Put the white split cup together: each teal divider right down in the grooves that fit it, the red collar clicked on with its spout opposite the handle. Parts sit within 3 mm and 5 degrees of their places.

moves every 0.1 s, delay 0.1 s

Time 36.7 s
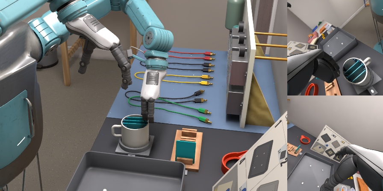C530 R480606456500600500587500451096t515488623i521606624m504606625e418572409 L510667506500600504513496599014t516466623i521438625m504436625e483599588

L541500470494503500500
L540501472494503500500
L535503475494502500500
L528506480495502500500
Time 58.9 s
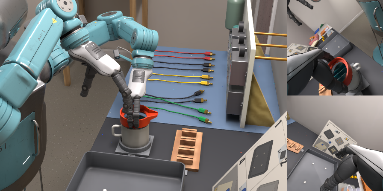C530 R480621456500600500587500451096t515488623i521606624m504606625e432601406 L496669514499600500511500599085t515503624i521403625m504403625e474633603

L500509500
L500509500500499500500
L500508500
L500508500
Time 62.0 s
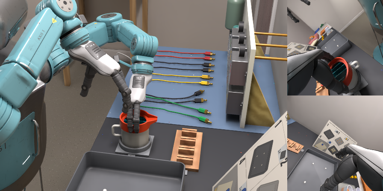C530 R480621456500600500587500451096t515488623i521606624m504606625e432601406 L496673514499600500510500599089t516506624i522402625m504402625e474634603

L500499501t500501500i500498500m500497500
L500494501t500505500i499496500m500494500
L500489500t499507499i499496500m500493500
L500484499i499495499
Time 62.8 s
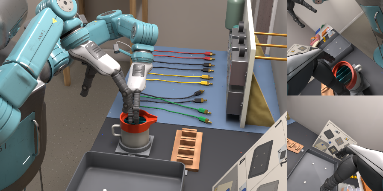C530 R480621456500600500587500451096t515488623i521606624m504606625e432601406 L496661515499600500510500600096t515513623i521396625m504394625e475630602

L500472500
L500478500
L500486500
L500493500
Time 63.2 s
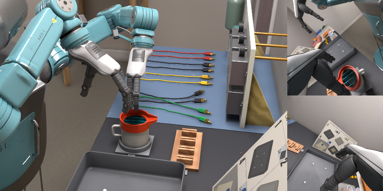C530 R480621456500600500587500451096t515488623i521606624m504606625e432601406 L496651515499600500510500600096t515512623i521396625m504394625e476626601

hold
hold
hold
hold
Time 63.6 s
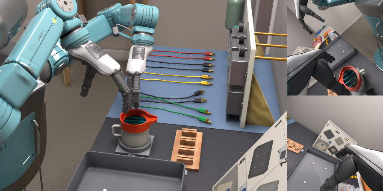C530 R480621456500600500587500451096t515488623i521606624m504606625e432601406 L496650515499600500510500600096t515512623i521396625m504394625e477626601

hold
hold
hold
hold
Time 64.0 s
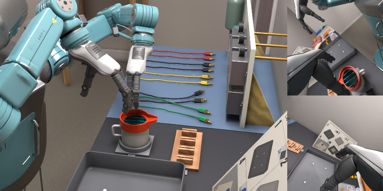C530 R480621456500600500587500451096t515488623i521606624m504606625e432601406 L496651515499600500510500600096t515512623i521396625m504394625e477626601

hold
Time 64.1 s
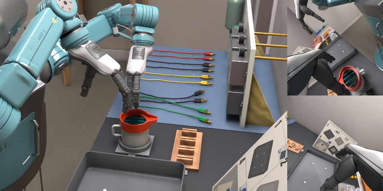C530 R480621456500600500587500451096t515488623i521606624m504606625e432601406 L496651515499600500510500600096t515512623i521396625m504394625e477626601

hold
hold
hold
hold
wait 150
done
